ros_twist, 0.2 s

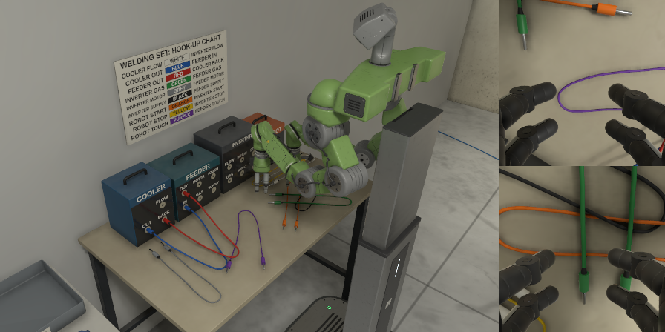R 411 -94 92, 0 0 -100, -65 76 0, 44, tips 19 -30 147, 18 30 146, -18 30 146, -18 -30 146. L 406 122 169, -1 0 -100, -64 76 1, 44, tips 18 30 147, 18 -30 146, -18 -30 146, -18 30 147. Base. Camera -576 1285 1227, 57 -63 -53, -74 -67 1

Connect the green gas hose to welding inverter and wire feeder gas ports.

right_twist: {linear: {x: -0.008, y: -0.013, z: -0.061}, angular: {x: 0.00, y: 0.00, z: 0.00}}
right_gripper: {position: 0.045}
right_thumb: {thumb_x: 0.000, thumb_y: 0.000, thumb_z: 0.000}
right_index: {index_x: 0.000, index_y: 0.000, index_z: 0.000}
right_middle: {middle_x: 0.000, middle_y: 0.000, middle_z: 0.000}
right_ring: {ring_x: 0.000, ring_y: 0.000, ring_z: 0.000}
left_twist: {linear: {x: 0.000, y: 0.000, z: 0.000}, angular: {x: 0.00, y: 0.00, z: 0.00}}
left_gripper: {position: 0.044}
left_thumb: {thumb_x: 0.000, thumb_y: 0.000, thumb_z: 0.000}
left_index: {index_x: 0.000, index_y: 0.000, index_z: 0.000}
left_middle: {middle_x: 0.000, middle_y: 0.000, middle_z: 0.000}
left_ring: {ring_x: 0.000, ring_y: 0.000, ring_z: 0.000}
cmd_vel: {linear: {x: 0.000, y: 0.000}, angular: {z: 0.00}}
